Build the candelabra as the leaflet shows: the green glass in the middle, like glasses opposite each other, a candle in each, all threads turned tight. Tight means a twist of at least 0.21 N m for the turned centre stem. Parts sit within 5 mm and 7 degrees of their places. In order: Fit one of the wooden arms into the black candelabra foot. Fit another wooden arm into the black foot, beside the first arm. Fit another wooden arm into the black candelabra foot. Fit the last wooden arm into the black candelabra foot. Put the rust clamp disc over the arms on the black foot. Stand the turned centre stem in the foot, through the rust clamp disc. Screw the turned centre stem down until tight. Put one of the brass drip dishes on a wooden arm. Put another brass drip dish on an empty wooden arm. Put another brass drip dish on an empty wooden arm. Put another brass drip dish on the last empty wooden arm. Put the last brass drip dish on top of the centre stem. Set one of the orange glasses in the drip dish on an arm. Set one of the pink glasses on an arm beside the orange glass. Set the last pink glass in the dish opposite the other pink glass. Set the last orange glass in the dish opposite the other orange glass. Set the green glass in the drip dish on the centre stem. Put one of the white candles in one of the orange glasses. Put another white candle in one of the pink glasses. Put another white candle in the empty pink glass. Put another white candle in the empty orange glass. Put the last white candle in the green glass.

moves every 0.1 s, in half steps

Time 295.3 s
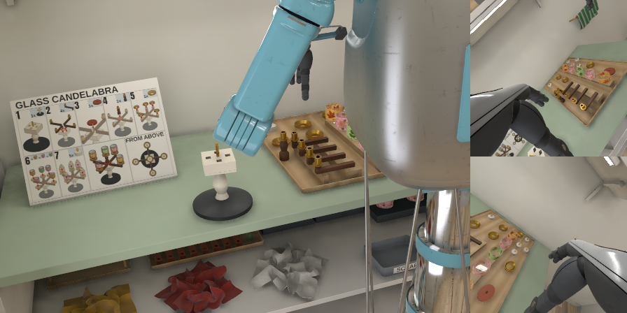C527 R620606623500600500490500599096t515488623i521606624m504606625e683568559 L529613562500600500510500401096t515512623i521394624m504394625e498602486

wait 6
B500500501
B500500505
B501499512
B502498520
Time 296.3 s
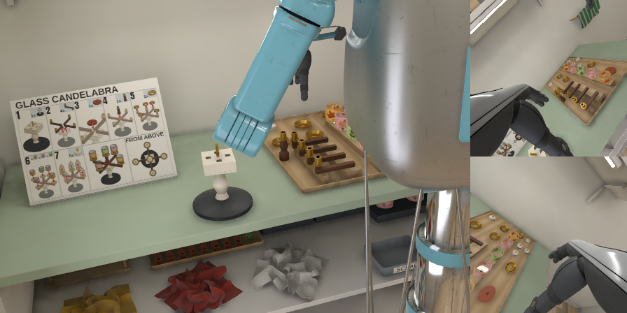C527 R617606624500600500488500599096t515488623i521606624m504606625e682568560 L528612561500600500512500401096t515512623i521394624m504394625e498602484

L499502503 B503498528
B503498535
B504497542
B505496549
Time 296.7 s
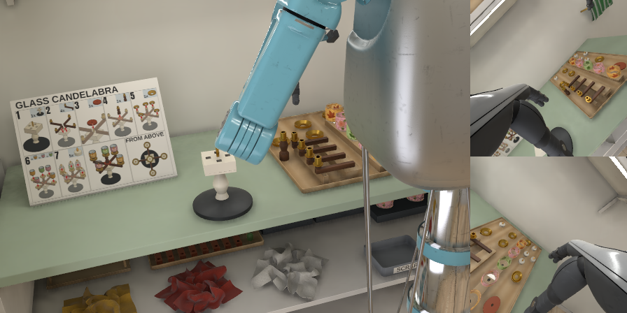C527 R603606627500600500478500597096t515488623i521606624m504606625e674568571 L521613555500600500522500403096t515512623i521394624m504394625e500602475

B505496555
B505496560
B506495564
B507495568
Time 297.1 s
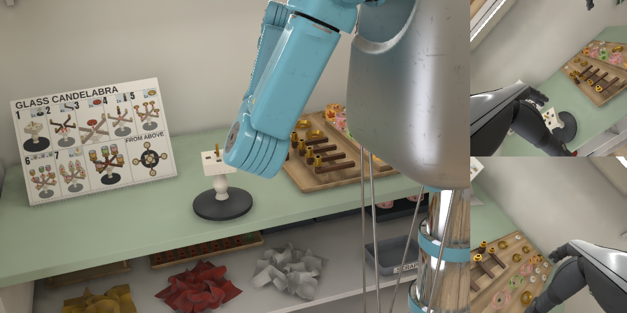C527 R578606629500600500460500592096t515488623i521606624m504606625e658568587 L510613543500600500540500408096t515512623i521394624m504394625e505602460

B507495573
B507495576
B507495578
B508495579
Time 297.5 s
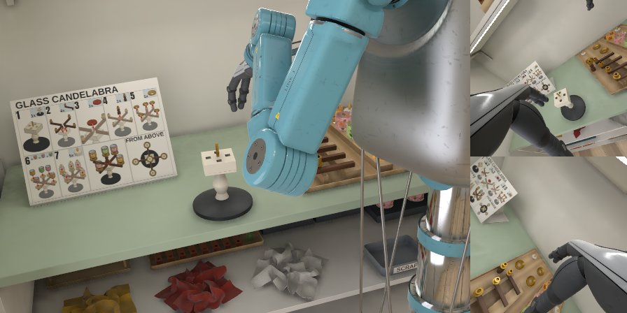C527 R546606624500600500440500580096t515488623i521606624m504606625e634568602 L501613525500600500560500420096t515512623i521394624m504394625e514602443

B508494580
B508494580
B507494580
B507495578
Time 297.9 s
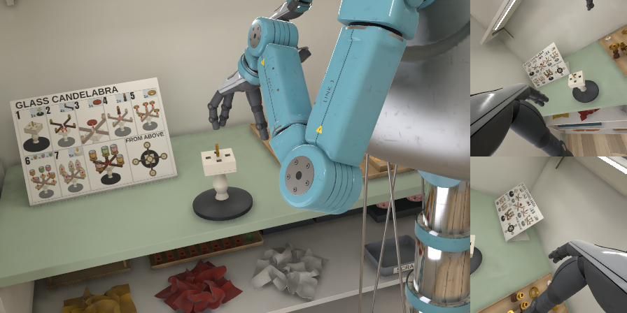C527 R515606612500600500422500562096t515488623i521606624m504606625e605568612 L495613504500600500578500438096t515512623i521394624m504394625e529602428

B507495576
L500500500 B507495573
B507495569
B506495565
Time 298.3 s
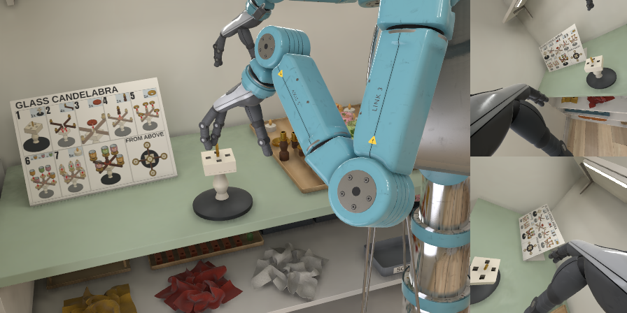C527 R492606595500600500411500545096t515488623i521606624m504606625e577568614 L495613486500600500589500455096t515512623i521394624m504394625e545602418

B506496560
B505496555
B504497549
B504497542
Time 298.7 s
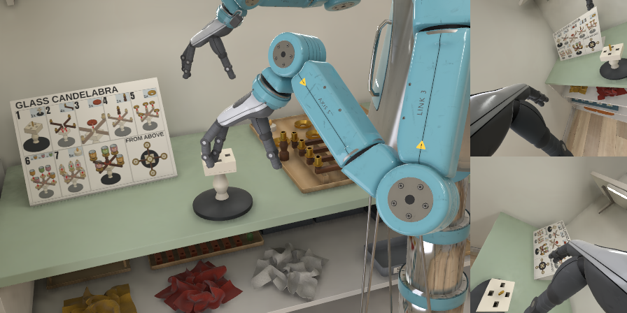C527 R475606577500600500404500528096t515488623i521606624m504606625e556568612 L498613471500600500596500472096t515512623i521394624m504394625e559602413

B504497535
B503498529
B502499522
B501499514
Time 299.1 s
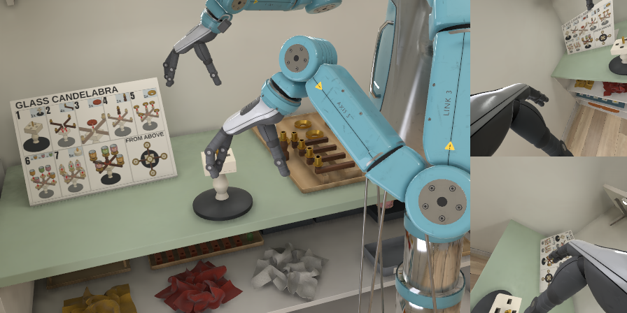C527 R466606565500600500401500517096t515488623i521606624m504606625e545568609 L500613462500600500599500483096t515512623i521394624m504394625e566602411

hold
hold
hold
hold
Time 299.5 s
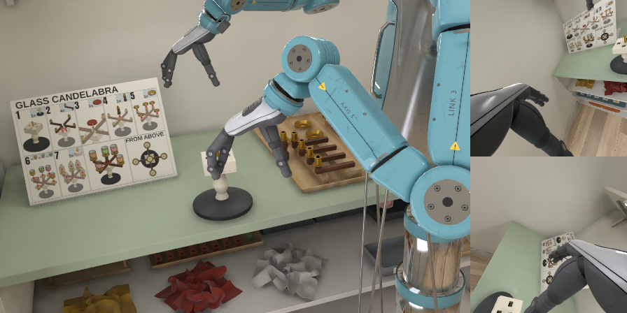C527 R466606564500600500401500516096t515488623i521606624m504606625e544568609 L501613461500600500599500484096t515512623i521394624m504394625e567602411

hold
R500502500 L500502500
R500512500e497498507 L500512500e501512502
R500528500e493502511 L500526500e500530504
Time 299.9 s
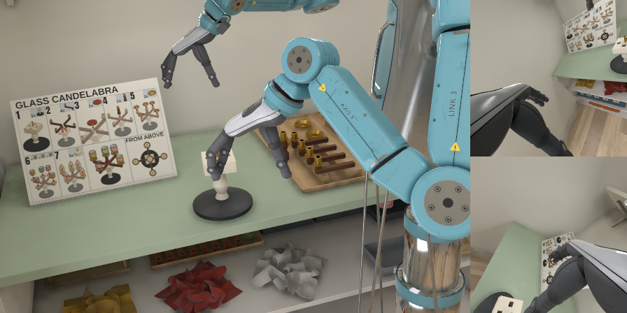C527 R466606564500600500401500516096t515488623i521606624m504606625e544568609 L501613461500600500599500484096t515512623i521394624m504394625e567603411

R500540500e493514511 L500540500e501542506
R498550501e495524510 L498552501e507548507
R498552501e495530508 L498556501e509548506
R500548500e494532506 L500552500499500498500e503546505
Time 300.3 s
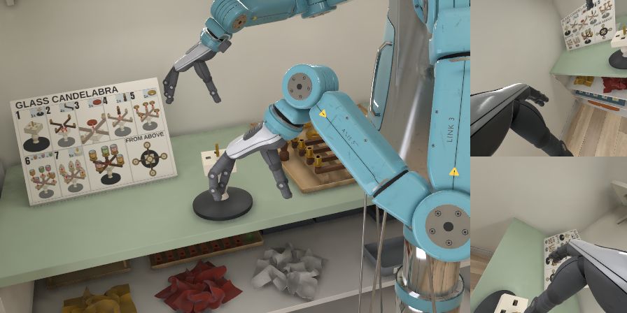C527 R465616564500600500401500516096t515488623i521606624m504606625e543572611 L501623461500600500599500484096t515512623i521394624m504394625e569613412

R500542500e494532506 L499546498e497542502
R500542500e494534506 L497546499501500497500e497542499
R500542500e496534505 L498546501e498542501
R500538500e494532506 L498544501e498542501
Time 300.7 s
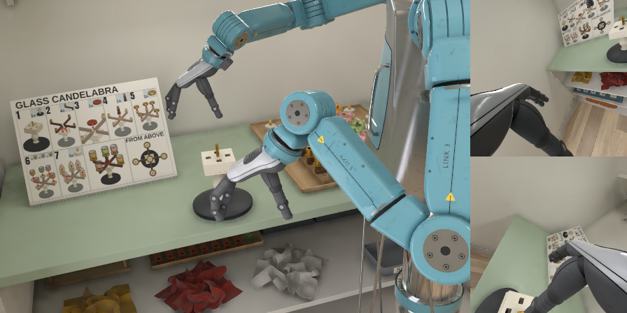C527 R465626564500600500401500516096t515488623i521606624m504606625e542580612 L501634461502600500599498484096t515512623i521394624m504394625e569622413

R500538500e494532506 L500544500499500498500e496542500
R500536500e494532506 L500542500e494542501
R500526500e493526507 L500532500e489540502
Re494510506 L500516500e491524501
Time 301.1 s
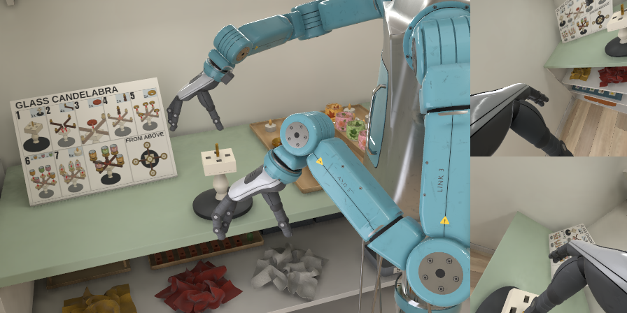C527 R465635564500600500401500516096t515488623i521606624m504606625e540586614 L501644461503600499599497484096t515512623i521394624m504394625e568632413

Le496506500
hold
hold
R500504500
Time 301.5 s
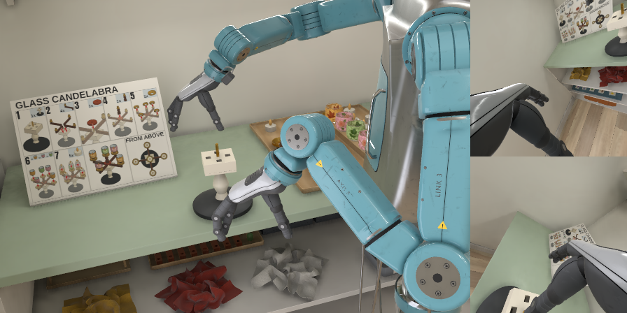C527 R466634564500600500401500516096t515488623i521606624m504606625e540586614 L501644461502600499599497484096t515512623i521394624m504394625e567632413

hold
L499502503500504500500
L502508511502512499500
L506516525504524502500e516500499
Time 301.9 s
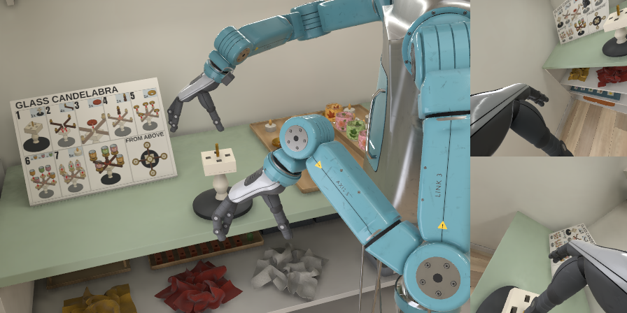C527 R466635564500600500401500516096t515488623i521606624m504606625e540586614 L501645462503600500598497480096t515512623i521394624m504394625e567632412

L510522539508536505500e529502501
L516526551513546509500e536500497
L520526558517552515500e542496492
L522524562520552521500e547494489
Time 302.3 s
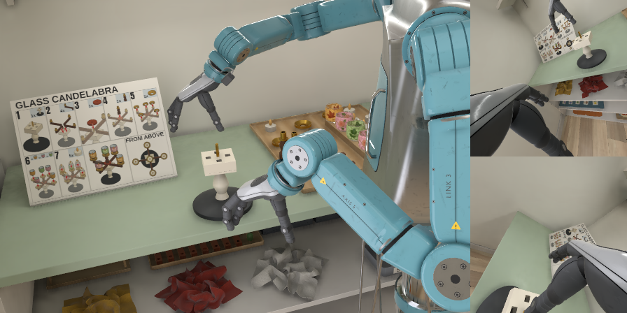C527 R466635564500600500401500516096t515488623i521606624m504606625e540586614 L504650473497600508586506450096t515512623i521394624m504394625e574632412

L527518561525548525500e550492490
L526512557527540528500e551490491
L521504546528530530500e549488491
L517500534525520529500e544486491
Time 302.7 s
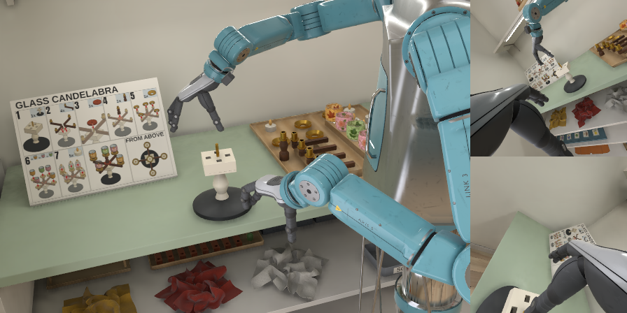C527 R466635564500600500401500516096t515488623i521606624m504606625e540586614 L508652486483594529564533430096t515512623i521394624m504394625e585630410

L511498521521512527500e540488492
R500500500 L506498513517504523500e532490494
L503498505512500519500e523492495
L501498502507500512500
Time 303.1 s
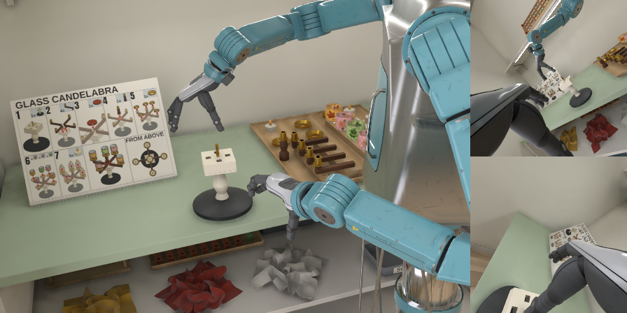C527 R466635564500600500401500516096t515488623i521606624m504606625e540586614 L509651489469585541553552433096t515512623i521394624m504394625e592628408

hold
hold
hold
R502502499
R505504492493502497500
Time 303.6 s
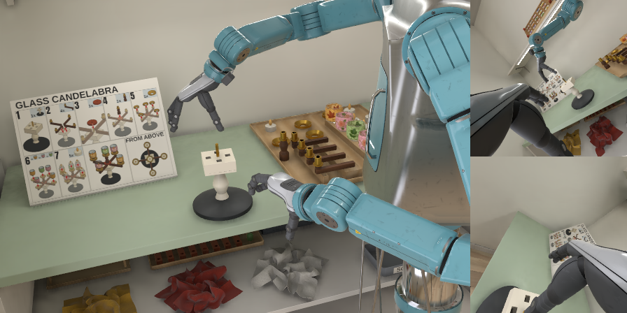C527 R466635564500600500401500516096t515488623i521606624m504606625e540586614 L509651489467584543552554433096t515512623i521394624m504394625e592628408

R510508482483502496500
R514512470474504493500
R519514459465506489500
R525510449455510488500
